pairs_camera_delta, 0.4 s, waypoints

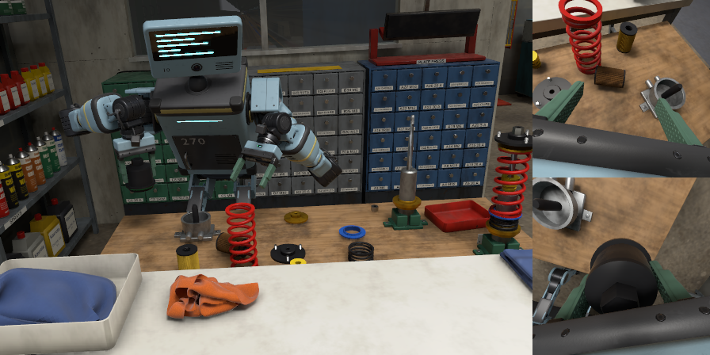R -387 -7 1396, 4 93 37, -83 23 -50, 77. L -53 8 1357, -41 85 -33, -81 -18 55, 100. Base. Camera 683, -5 -93 -37

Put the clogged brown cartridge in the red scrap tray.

R: position x=+0 y=+0 z=+0 grip=-10 | L: position x=-7 y=+108 z=-10 rotation rx=-0.1 ry=-5.1 rz=-2.0 grip=+3 | base forward=+0 left=+0 turn_left=+0.0
